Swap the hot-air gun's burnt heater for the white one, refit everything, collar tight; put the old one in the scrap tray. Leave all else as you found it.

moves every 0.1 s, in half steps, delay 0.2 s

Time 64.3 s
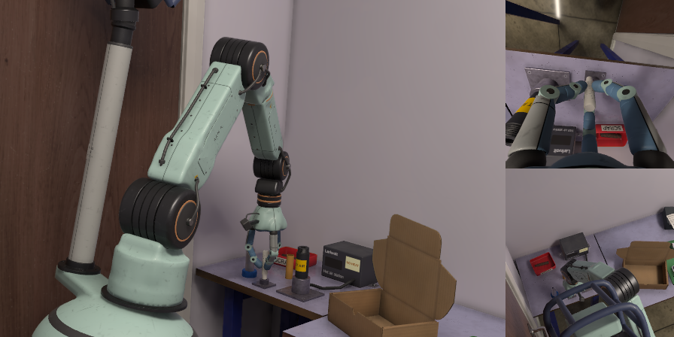C509 R515632720500600500460500592009t500487646i511506646m489505646e494508663

R522424492500468500500
R528428490500464500500
R532434489499464498500
R538442487499464498500
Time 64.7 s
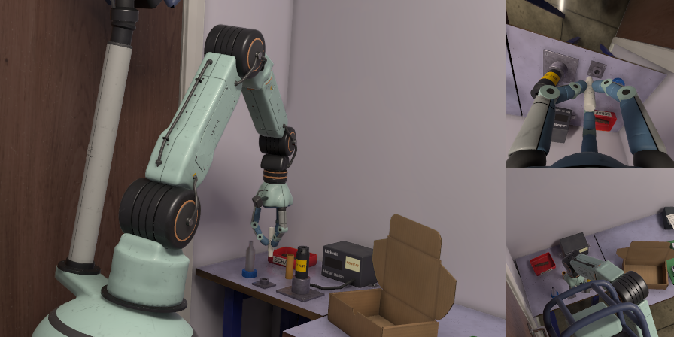C509 R518616719500600500442500582009t500487646i511506646m489505646e492502655

R544448485498464501500
R552454481498466501500
R557466482500466500500
R551496484500472500500
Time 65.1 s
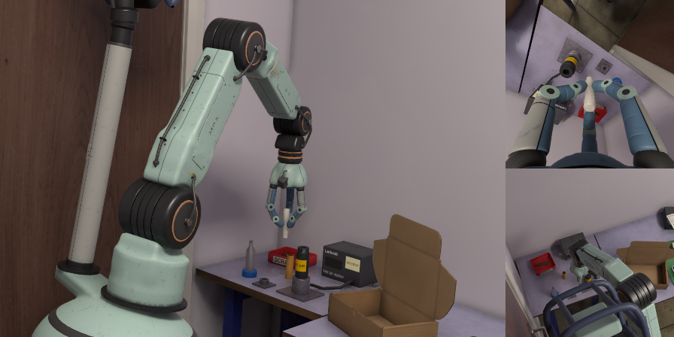C509 R527604715500600500422500563009t500487646i511506646m489505646e492499649

R540524486499478498500
R522536492499486498500
R506532498
R500520500500498500500
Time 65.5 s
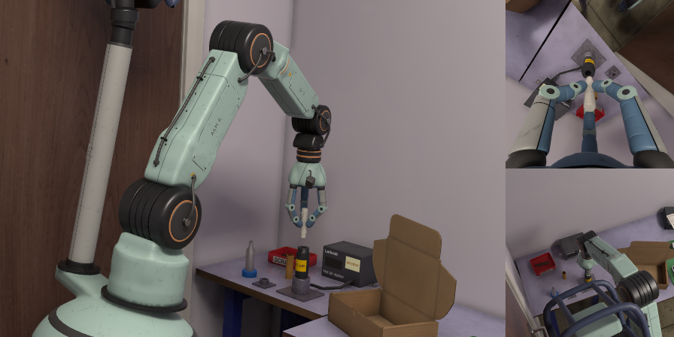C509 R537605712500600500412500547009t500487646i511506646m489505646e495499648

R500506500
hold
hold
R498502501
R498504501
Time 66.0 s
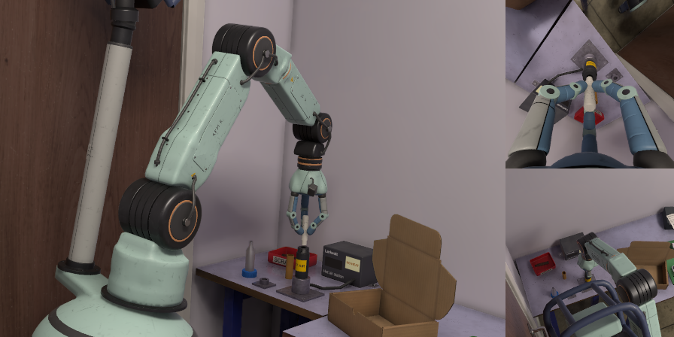C509 R538608712500600500411500545009t500487646i511506646m489505646e496501650

R498508501i483489489
R500510500
R500512500
R500512500
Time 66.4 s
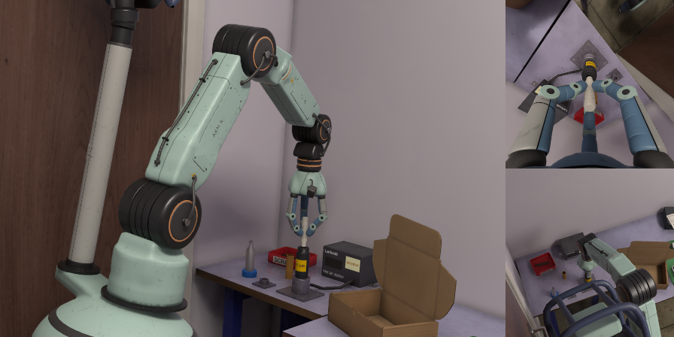C509 R537609712500600500411500545009t500487646i511506646m489505646e497501650

R500510500
R500508500
hold
R500504500
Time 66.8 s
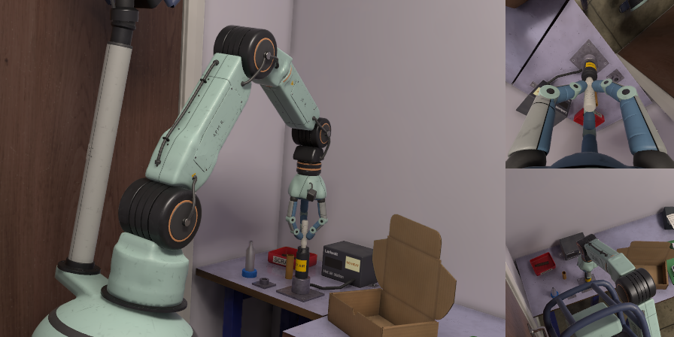C509 R537611712500600500411500545009t500487646i511506646m489505646e497502651

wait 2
R500510500t500515492i481488487m521490487
R500516500t500517491i479487485m522489485
R500518500m523489485
R500518500t500517490
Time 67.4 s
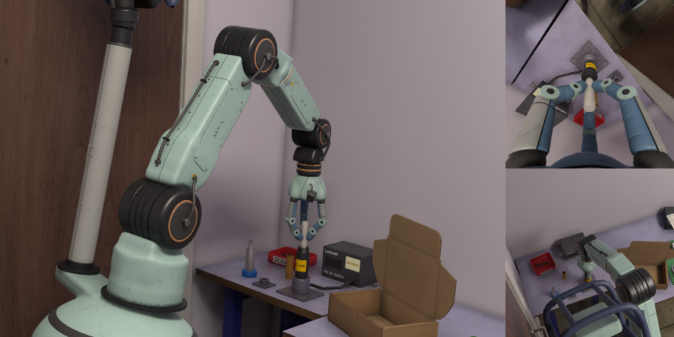C509 R537612712500600500411500545009t500487646i511506646m489505646e497502651

R500518500500500500500
Ri477488485m522488485
hold
hold
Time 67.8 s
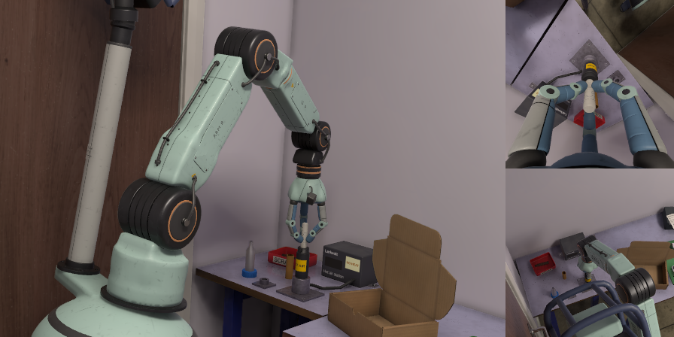C509 R537613712500600500411500545009t500488645i511506645m489506645e498502652

R500522500t500524485i469483474m531483474
R500528500t500527482i466481469m534481469
Ri465480469m535481469
Rt500527481
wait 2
R500516500t500515492i480489487m520489487
R500508500t500500501i499500500m501500500
R500506500t500498500i501501500m499501500
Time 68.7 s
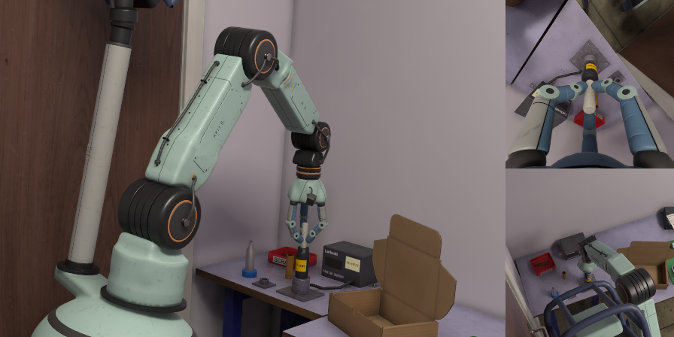C509 R538613712501600501411500545008t500488644i510505645m490505645e498503652

R500504500t500496500i503502500m497502500
R500502500t500493500i506504500m494504500
R500498500t500491501i508505501m492505501
R500478500t500495501i506504501m494504501
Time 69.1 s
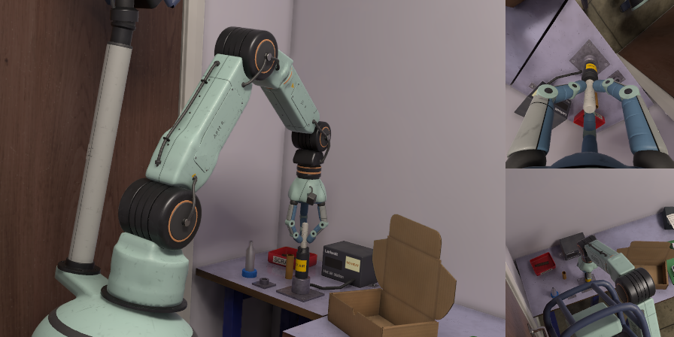C509 R538613712500600500411500545013t500485645i513507645m487507645e498502652

R500454503t500498501i503502501m497502501
R498436507500496500500
R497430518500490500500t500498500i502501500m498501500
R491458543500482500500m498501500
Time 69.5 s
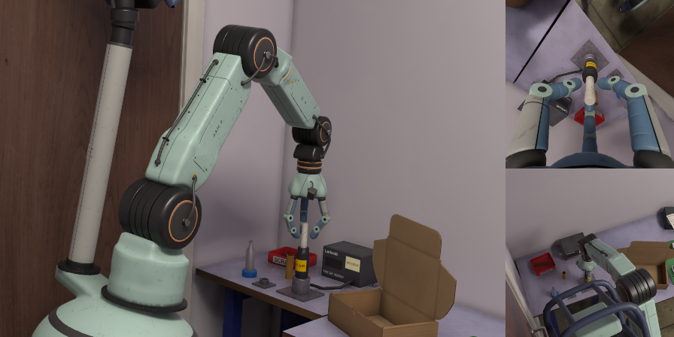C509 R538609712500600500411500545029t500478646i520511646m480511646e496501650

R487492570500474500500t500498500
R486526581500470500500
R486548578500466500500
R486562568500464500500
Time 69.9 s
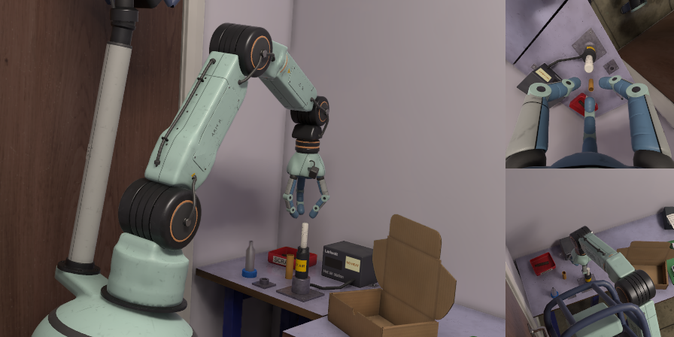C509 R536599721500600500406500533033t500476646i521512646m479512646e495502653

R487572560500466500500
R489582550503466500500
R493586539503468500500
R496574524502476499500
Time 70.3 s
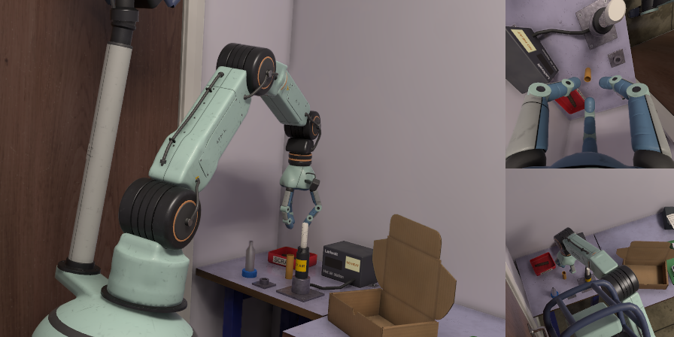C509 R533612736500600499400500508034t500475646i522512646m478512646e498513666

R498554510502486499500
R498528501
R500508500
R500500500500500500500
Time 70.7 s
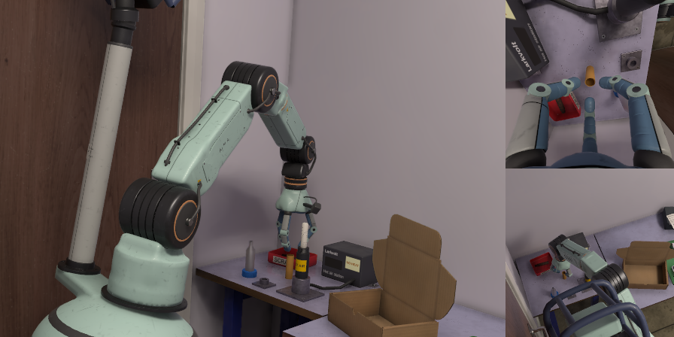C509 R532628742500600500401500490034t500475646i522512646m478512646e500521674

hold
R500502500
R500512500
R501526502
R501536502
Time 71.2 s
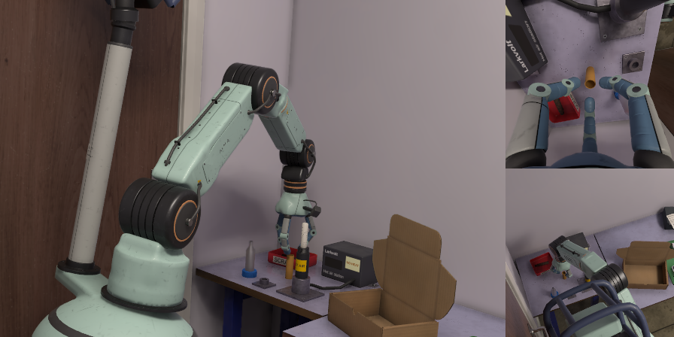C509 R531629742500600500401500489034t500475646i522512646m478512646e500522674

R501538502t500504500i496498500m504498500
R500534500
R500526500t500504500m504498500
R500514500t500504500i496498500m504498500
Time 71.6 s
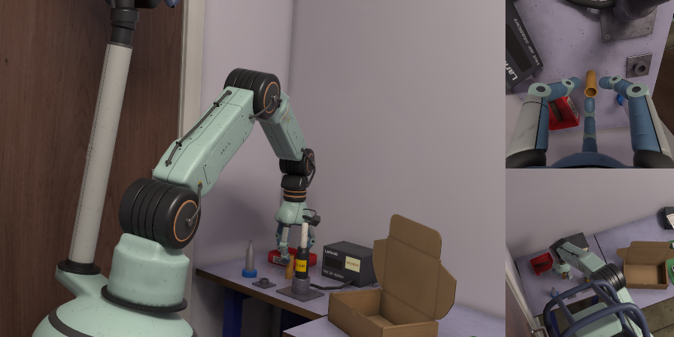C509 R532636743500600500401500489032t500476646i521512646m479512646e502525676

Rt500504500i496498500m504498500
Rt500504500i496498500m504497500
Rt500504500i496498500m504497500
Rt500504500i496497500m504497500
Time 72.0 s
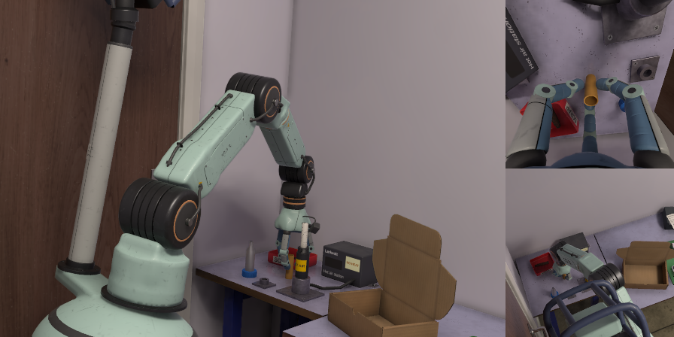C509 R532639743500600500401500489021t500482646i516510646m484509647e502527677

Rt500501499i497498498m503498498
R500496500t500503498i495497497m506497497
R500478500
R500452500
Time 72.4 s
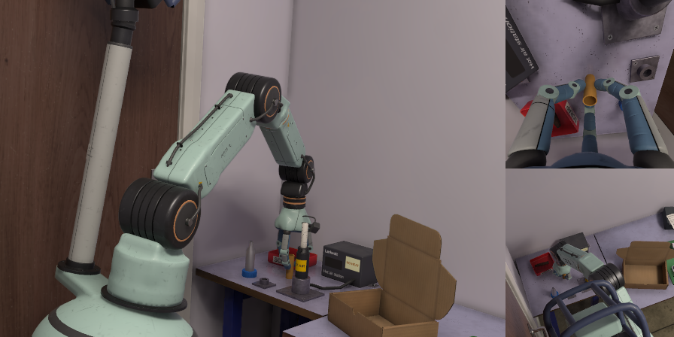C509 R532639743500600500401500489017t500484647i514508647m486508647e502527677

R499424496
R501402492
R503396482
R507396474
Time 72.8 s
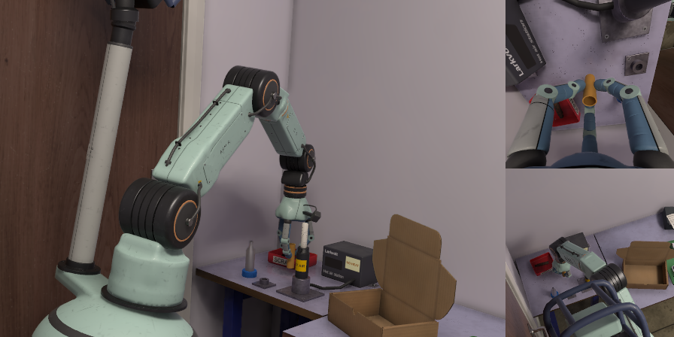C509 R532629742500600500401500489016t500484646i514508646m486508647e501522674

R508402462
R509402454
R509410444
R512418436
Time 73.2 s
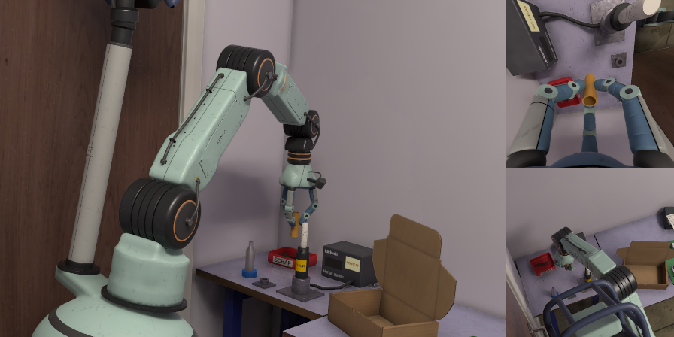C509 R533607737501600500401501489016t500484646i514508646m486508647e497511664

R515428426
R515446423
R511478434
R509512454
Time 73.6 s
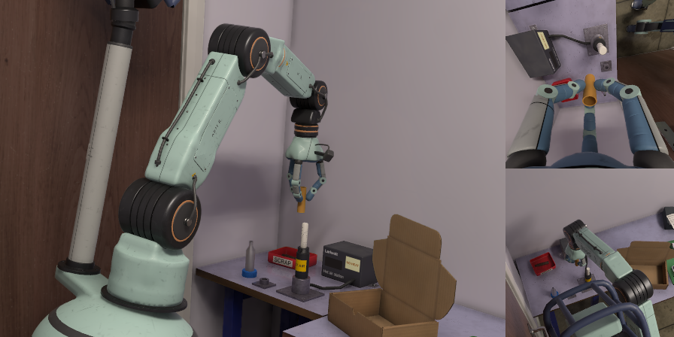C509 R536588723501600501401501489016t500484646i514508646m486508647e494500651

R505530478
R502532493
R500520500
R500506500
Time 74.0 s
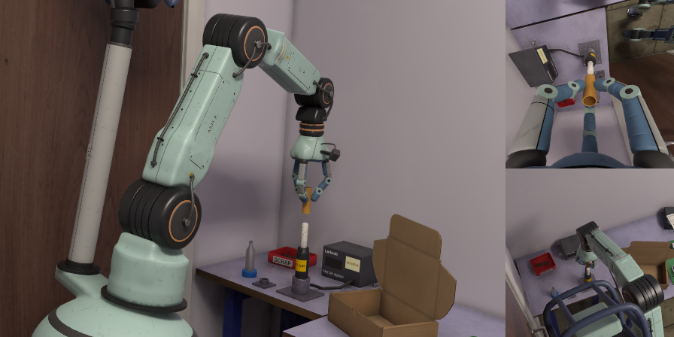C509 R538588712500600500401500489016t500484646i514508646m486508647e492496644

hold
hold
R500508500
R500518500
R500522500
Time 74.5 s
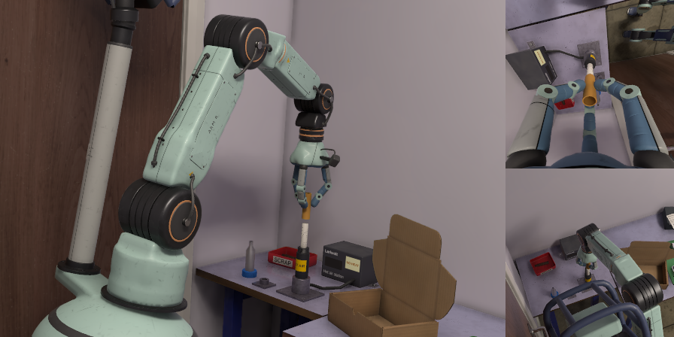C509 R538591712500600500401500489016t500484646i514508646m486508647e493497644

R500524500
R500534500
R500544500
R500550500
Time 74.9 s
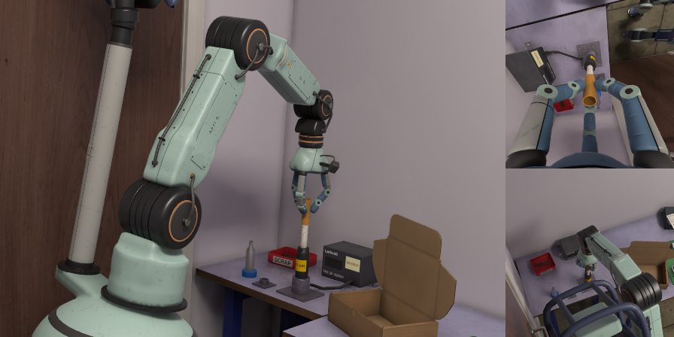C509 R538595712500600500401500489016t500484646i514508646m486508647e493498646

R500552500
R500542500
R500526500
R500512500
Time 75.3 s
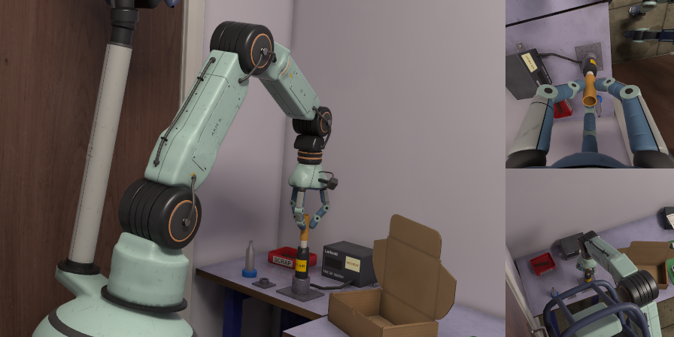C509 R537606712500600500401500489016t500484646i514508646m486508647e496500649

hold
R499502498
hold
Rt500502499i497498499m504498498
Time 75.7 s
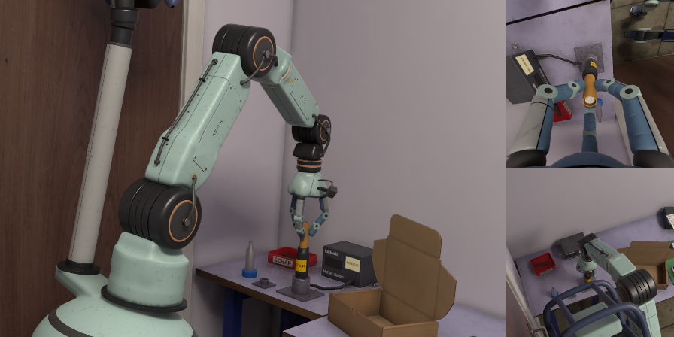C509 R537609712500600500401500489016t500484646i514508646m486508647e497501650

Rt500501500i499499500m501499500
Rt500499500i501501500m499501500
Rt500497500i503502500m497502500
Rt500495500i504503500m495503500
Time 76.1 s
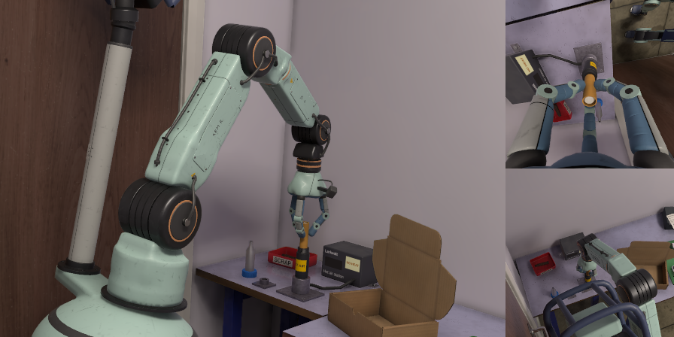C509 R537609712500600500401500489016t500484646i514508647m486508647e496501650

Rt500492500i506504500m493504500
Rt500494500
Rt500497500
hold
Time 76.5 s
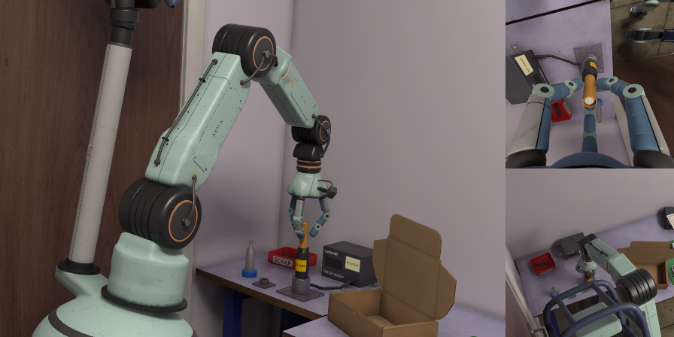C509 R537610712500600500401500489027t500478646i518511646m481510647e497501650

hold
R500496500
R500478500
R498458501
R489448512
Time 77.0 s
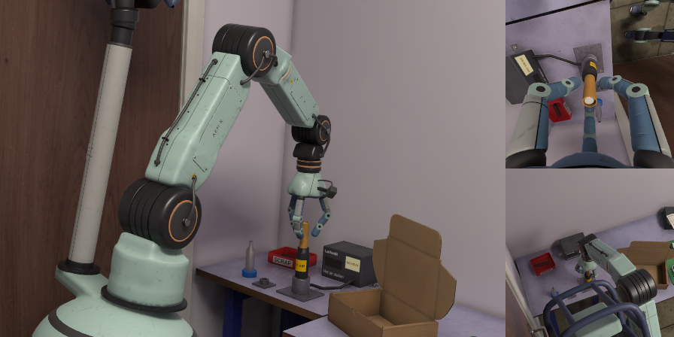C509 R537609712500600500401500489034t500475646i521513647m478512647e496501650

R473450527
R453472546
R437498562t500498500i502501500m498501500
R429520568
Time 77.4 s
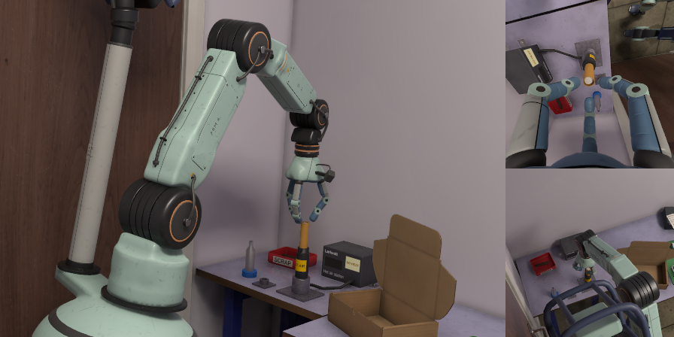C509 R535599715500600500401501489034t500475646i521513647m478512647e493499648

R429532568m499501500
R434544564
R438552560
R443562554
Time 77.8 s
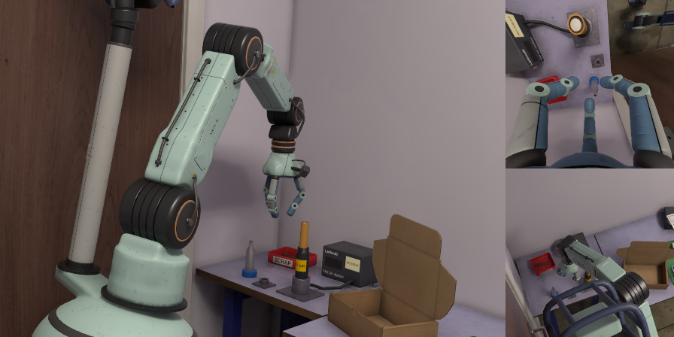C509 R520602729501600500401501489038t500473646i523513647m477513647e490502656

R453568546
R470560530
R486544514
R495522504
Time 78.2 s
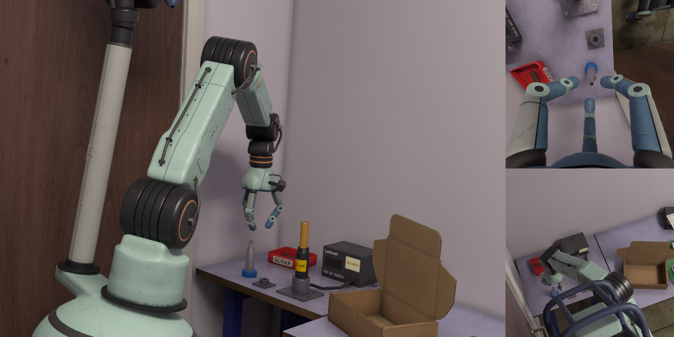C509 R508615740501600499401500489038t500473646i523514647m477513647e488509667

R500506500
hold
hold
R500522500
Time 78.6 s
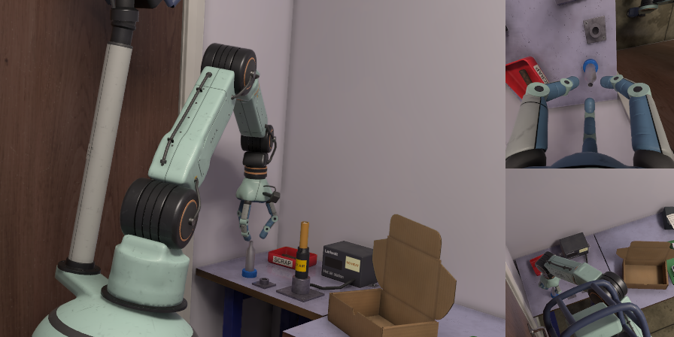C509 R506621742500600500401500489038t500473646i523514647m477513647e488512671

R500546503
R500566503
R500572500t500504500i496497500m505497500
R502562499
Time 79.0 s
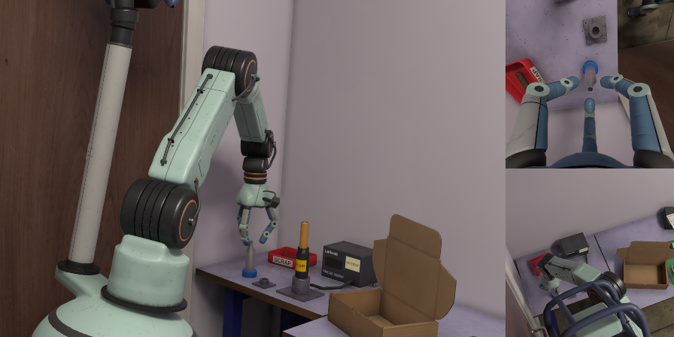C509 R506626742500600500401500489038t500473646i523514647m477513647e489514673

R500540500t500504500i496498500m505497500
R500520500t500504500i495498500m505497500
Rt500504500i496498500m505497500
Rt500504500i496497500m505497500
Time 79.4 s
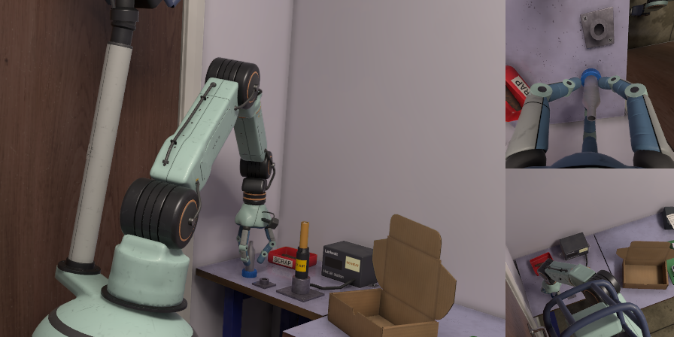C509 R506639743500600500401500489029t500477646i520511647m481511647e491520677

Rt500504501i499500500m501500500
Rt500504500
Rt500502499i495498498m506497498
R500496500t500506496i487492494m514492493
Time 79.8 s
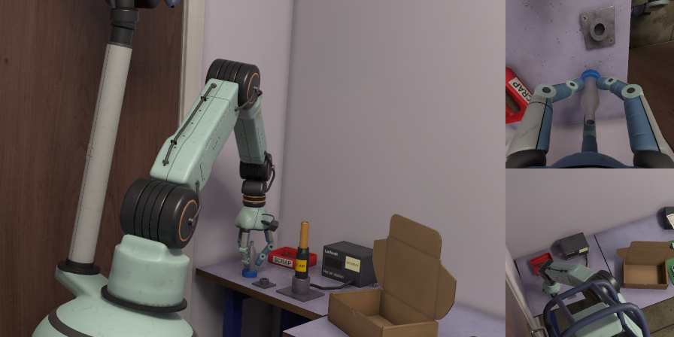C509 R506639742500600500401500489021t500482647i517509647m484508648e491520678

R500478500t500511493i481488489m520489488
R500454500t500514493i479489488m521489487
R502424496500494500500m520490488
R508404491500488500500
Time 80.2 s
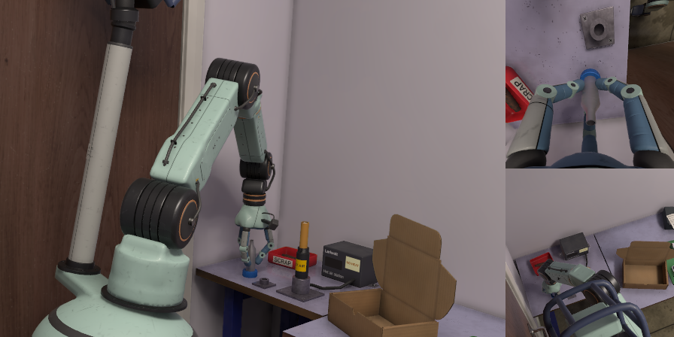C509 R506637743500600500401500489018t500483646i516508647m486507647e490519677

R519400482500480500500
R531404472498474501500
R539410463498468501500
R543416458500466500500
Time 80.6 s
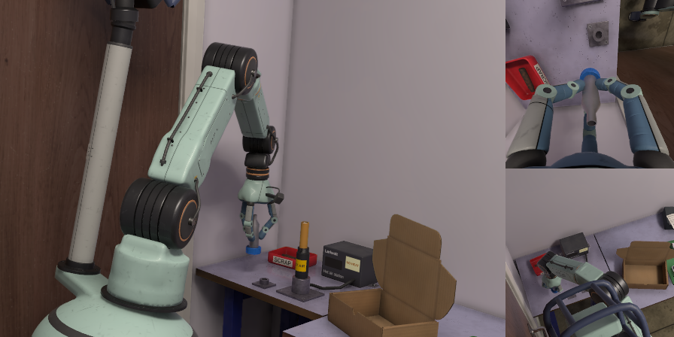C509 R508619741501600501402501481018t500483646i516509647m486507646e489510668

R547422454499466498500
R553426452499464498500
R558432448498464501500
R561438442498466501500
